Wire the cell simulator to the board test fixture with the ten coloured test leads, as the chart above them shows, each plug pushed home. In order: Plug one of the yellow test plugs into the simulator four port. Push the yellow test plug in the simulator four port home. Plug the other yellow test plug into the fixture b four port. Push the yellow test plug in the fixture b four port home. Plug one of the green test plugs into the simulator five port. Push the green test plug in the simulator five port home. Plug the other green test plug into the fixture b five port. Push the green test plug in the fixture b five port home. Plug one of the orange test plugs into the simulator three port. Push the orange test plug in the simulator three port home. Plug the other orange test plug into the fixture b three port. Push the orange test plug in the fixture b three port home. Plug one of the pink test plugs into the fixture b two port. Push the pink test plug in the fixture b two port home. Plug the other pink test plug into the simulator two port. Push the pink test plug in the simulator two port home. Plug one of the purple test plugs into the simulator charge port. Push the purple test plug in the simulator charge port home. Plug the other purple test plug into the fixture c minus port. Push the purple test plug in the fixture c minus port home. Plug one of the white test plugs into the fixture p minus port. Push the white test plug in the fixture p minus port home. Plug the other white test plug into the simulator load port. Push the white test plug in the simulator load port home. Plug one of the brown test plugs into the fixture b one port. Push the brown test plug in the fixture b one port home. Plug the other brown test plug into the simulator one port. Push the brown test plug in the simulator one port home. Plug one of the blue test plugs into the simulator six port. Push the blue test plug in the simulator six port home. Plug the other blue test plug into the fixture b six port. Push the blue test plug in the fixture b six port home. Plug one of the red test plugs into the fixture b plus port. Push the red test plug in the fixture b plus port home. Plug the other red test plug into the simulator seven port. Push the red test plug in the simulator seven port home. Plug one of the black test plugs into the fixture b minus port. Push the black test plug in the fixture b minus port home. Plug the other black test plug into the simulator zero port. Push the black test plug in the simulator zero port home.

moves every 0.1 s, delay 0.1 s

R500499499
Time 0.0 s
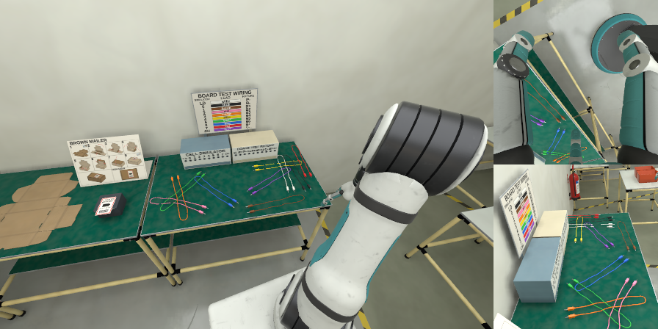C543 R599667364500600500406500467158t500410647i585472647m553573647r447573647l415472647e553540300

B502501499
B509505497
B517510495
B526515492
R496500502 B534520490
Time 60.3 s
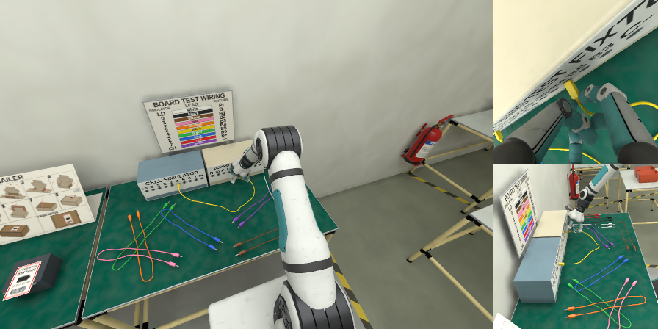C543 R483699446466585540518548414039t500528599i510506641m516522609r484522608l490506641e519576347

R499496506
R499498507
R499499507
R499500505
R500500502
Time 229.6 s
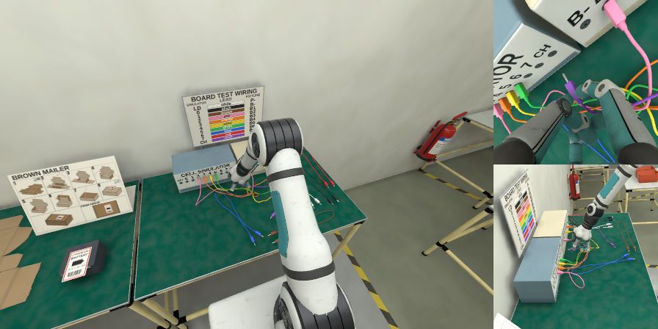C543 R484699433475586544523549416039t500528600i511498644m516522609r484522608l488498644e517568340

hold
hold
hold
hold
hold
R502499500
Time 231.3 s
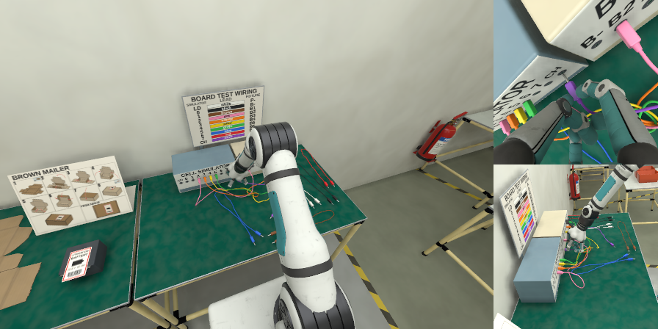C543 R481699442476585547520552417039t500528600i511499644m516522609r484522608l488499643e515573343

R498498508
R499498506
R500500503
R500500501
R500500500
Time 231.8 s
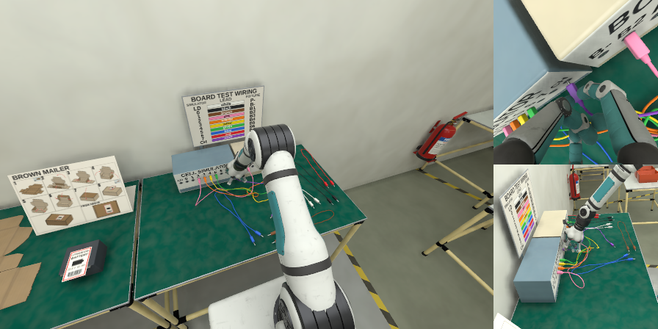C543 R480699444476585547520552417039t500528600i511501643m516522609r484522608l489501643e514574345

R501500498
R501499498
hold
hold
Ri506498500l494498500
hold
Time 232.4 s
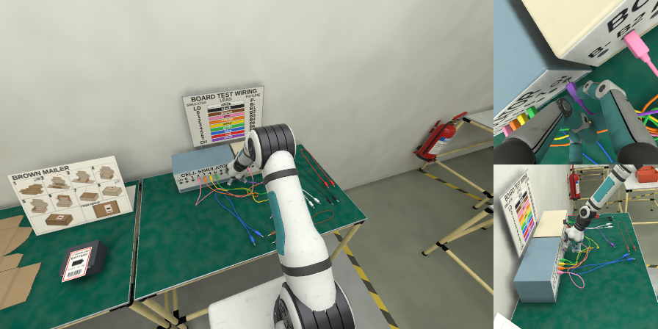C543 R480699443476585548520552417039t500528600i511500643m516522609r484522608l488500643e514574344

Ri506498500l494498500
Ri506498500l494498500
Ri505497501l496497501
Ri501497502l499497503
Ri498498502l503498502
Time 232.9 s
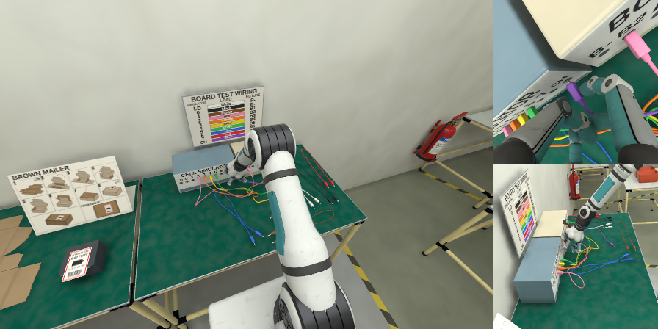C543 R480699443476585548520552417039t500528600i519497643m516522609r484522608l481497643e515574344

Ri496499501
Ri498499502l501499501
Rl500499502
hold
hold
R503500496499499499500
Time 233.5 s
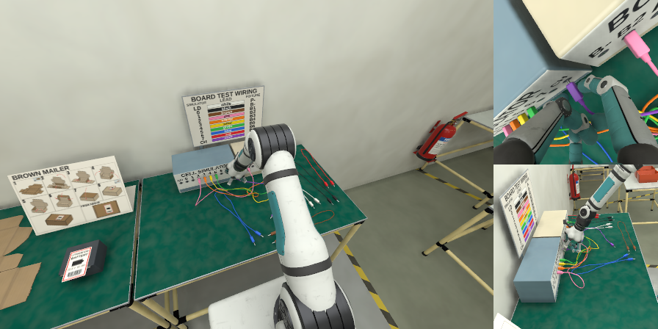C543 R480699443476585548520552417039t500528600i518494647m516522609r484522608l482494647e515574344

R504501493498498499500
R504501492498498500500
R504500492499498500500
R503500495
R502499498500499500500
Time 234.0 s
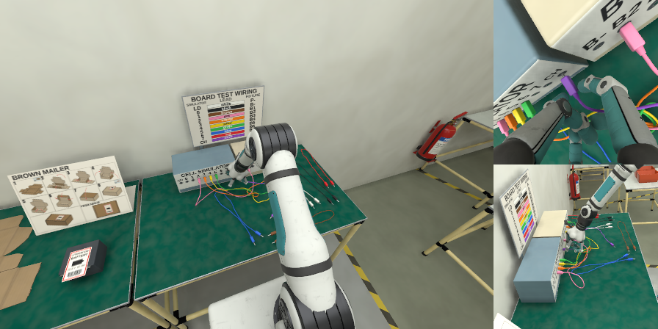C543 R481700440475586545523550417039t500528600i518494647m516522609r484522608l482494647e515573343

hold
hold
Ri494502500l506502500
Ri487504493l513504493
Ri487504493l513504493
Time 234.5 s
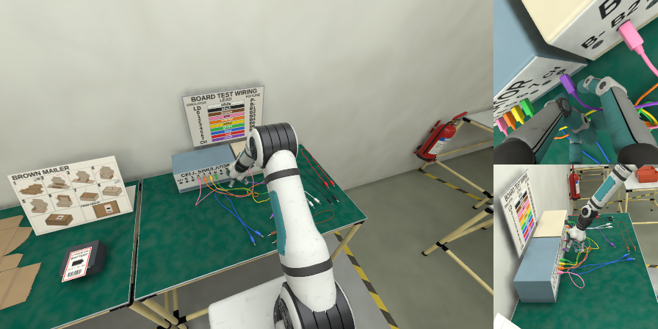C543 R481700440475586545523550417039t500528600i513496646m516522609r484522608l487496646e515573344

Ri487504492l513504492
Ri488503492l512503492
hold
hold
Ri488502492
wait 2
R501499501
R500498504
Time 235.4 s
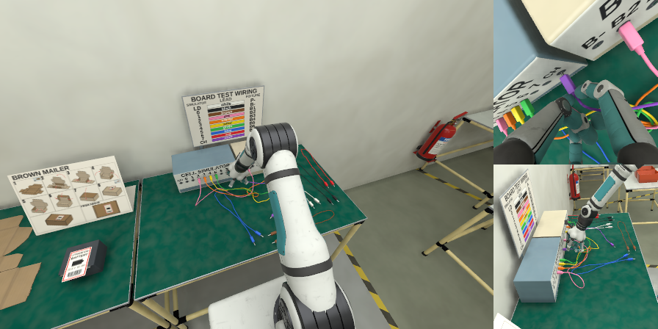C543 R481700440475586544523550417039t500528600i510499643m516522609r484522608l490499643e515573344

R498498507
R497498509
R497497510
R498497510
R498497509i488494494l512494495
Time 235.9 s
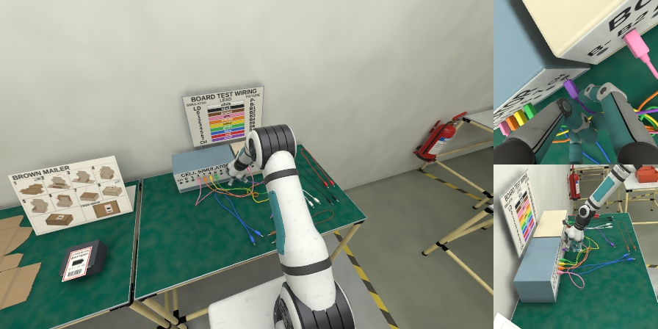C543 R480699444475586544524549416039t500528600i510506641m516522609r484522608l490506641e515575346

R498496509i489493495l511493495
R498495508i489492496l511492496
R498496507
R499497506
R499498506
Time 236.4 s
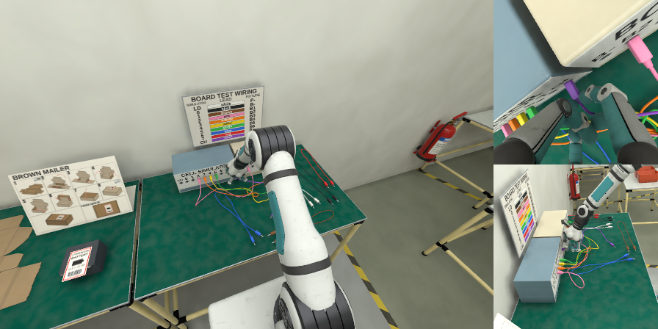C543 R480699445475587544524549416039t500528600i510507641m516522609r484522608l490507641e515575346

R499499506
R499500505
R500500502
R502500498
R503499495
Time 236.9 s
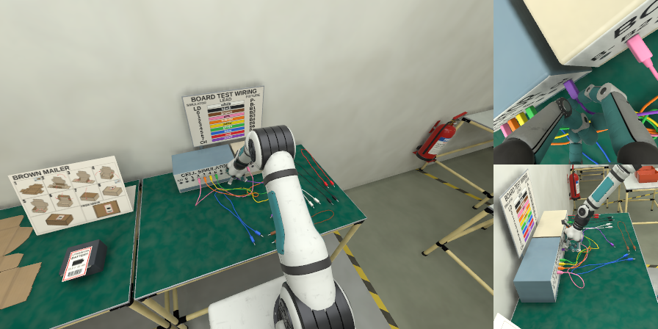C543 R480699444475586544524550416039t500528600i510504642m516522609r484522608l490504642e515575345

R503499494
R503498495
R502498497
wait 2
Ri506498500l494498500
hold
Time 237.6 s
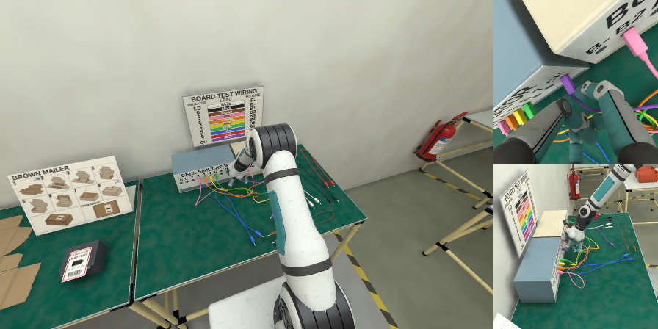C543 R481699442475586544524550417039t500528600i509499643m516522609r484522608l490499644e515573344

hold
Ri506498500l494498500
Ri505498502l495497502
Ri503498503l497498502
Ri500499502l500498502
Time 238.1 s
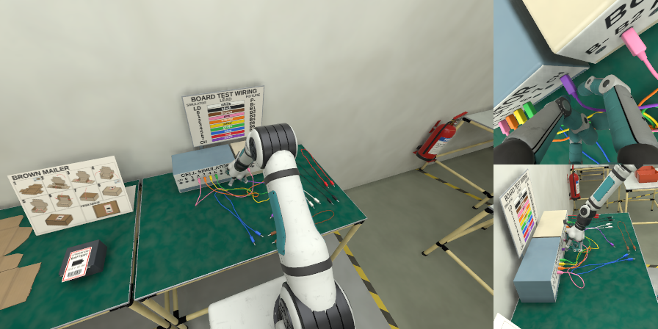C543 R481699442475586545523550417039t500528600i518496644m516522609r484522608l482496644e515573344

Ri499499502l501499502
hold
hold
R502497498
R502494495
R504488489
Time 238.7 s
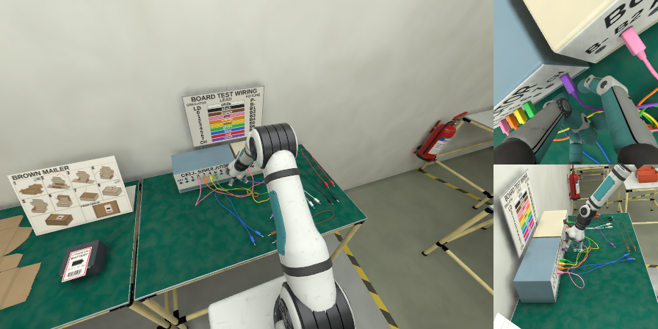C543 R481698441475586545523550417039t500528600i518495647m516522609r484522608l482494647e516572343

R507484483500499499500
R513485481499493497500
R518491481498486495500
R524501483497476492500
R529509485496466490500
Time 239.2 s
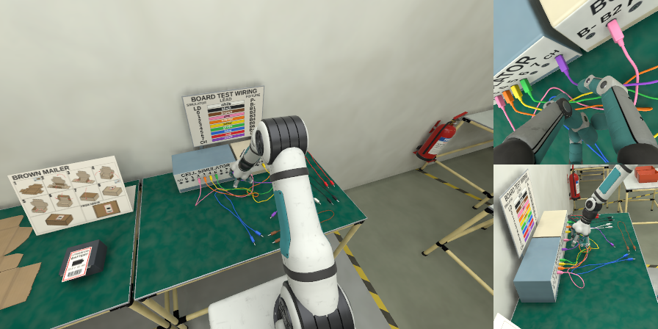C543 R487693433474588539539547421039t500528600i518495647m516522609r484522608l482494647e519565339

R534512485496461490500
R536512483496460491500
R538510480496459493500
R539508478496459496500
R540506477496459499500
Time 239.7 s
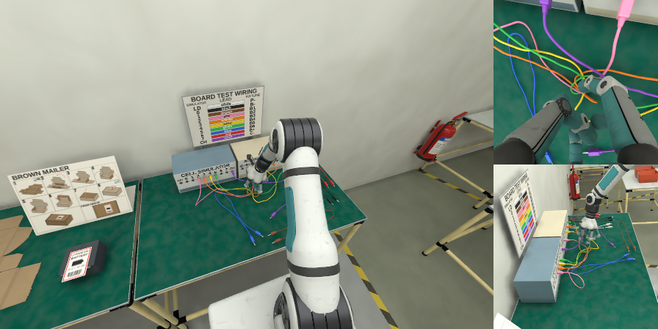C543 R506699423470595512589532468039t500528600i518495647m516522609r484522608l482494647e528568342

R540505476496459501500
R541503473496460503500
R541500472496461505500
R541499471496462508500
R539499471496464510500
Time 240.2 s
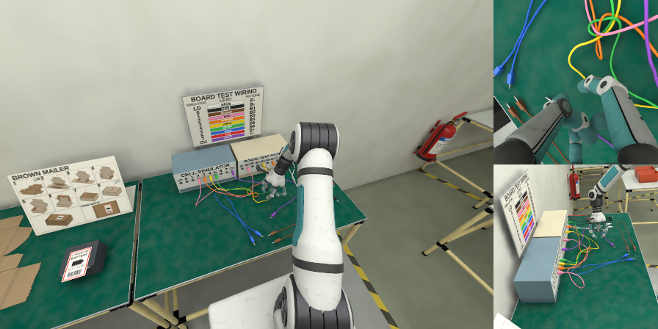C543 R528701408467593481586538536039t500528600i517495647m516522609r484522608l482494647e540573346

R531502474497471510500
R520508480498479508500
R509514486498488504500
R501517491499495501500
R498513495
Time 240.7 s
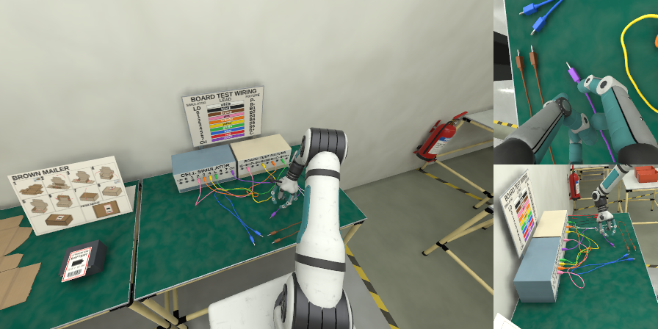C543 R539706397466587463559550564039t500528600i517495647m516522609r484522608l482494647e548579348

R498508497500500500500
hold
hold
hold
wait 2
R499499499
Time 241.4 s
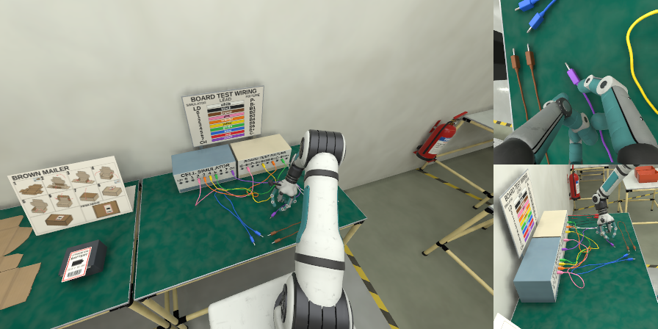C543 R539709396466587463559550564039t500528600i517495647m516522609r484522608l482494647e548581350

hold
R499499499
hold
hold
R499501497
R497503496
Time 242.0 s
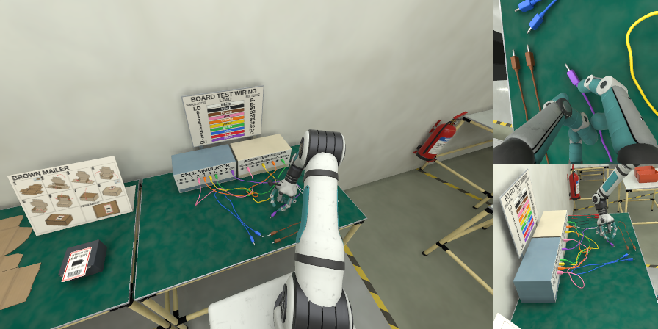C543 R539709396466587463559550564039t500528600i517495647m516522609r484522608l482494647e548581350

R494508493500499500500
R492512491
R494515493500499500500
R497514496
R499509498
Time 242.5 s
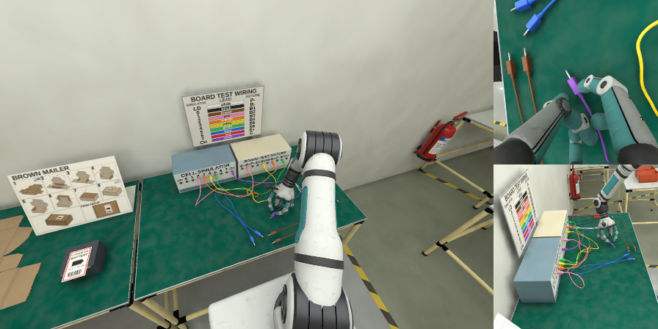C543 R536715393467586462558550565039t500528600i517495647m516522609r484522608l482494647e546584351

R500505499
hold
hold
hold
Ri491503497l509503497
